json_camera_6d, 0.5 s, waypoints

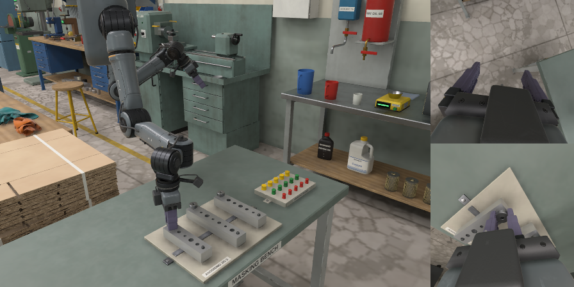R -132 239 1088, 2 92 39, -32 -37 87, 24. L -78 -314 1870, 56 69 46, 28 37 -89, 94. Base. Camera 1526, -2 -92 -39
{"right": {"position": [-0.132, 0.239, 1.088], "rotation": [-0.947, 0.146, -0.285, -0.320, -0.365, 0.874], "gripper": 0.024}, "left": {"position": [-0.078, -0.314, 1.870], "rotation": [0.782, -0.623, -0.018, 0.277, 0.373, -0.886], "gripper": 0.094}, "base": [0.000, 0.000, 0.000]}

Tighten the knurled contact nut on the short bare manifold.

{"right": {"position": [-0.133, 0.240, 1.086], "rotation": [-0.668, -0.277, 0.691, 0.744, -0.275, 0.609], "gripper": 0.000}, "left": {"position": [-0.079, -0.314, 1.870], "rotation": [0.782, -0.623, -0.018, 0.277, 0.373, -0.886], "gripper": 0.094}, "base": [0.000, 0.000, 0.000]}
